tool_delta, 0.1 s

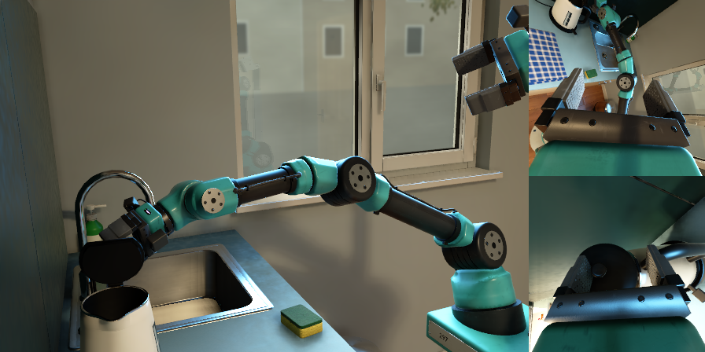R -304 333 890, -73 38 -56, -1 83 56, 83. L 337 28 807, -85 38 36, 8 -59 80, 94. Camera 606, -1 21 98, 100 3 0

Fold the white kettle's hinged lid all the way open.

R506508497503497512499
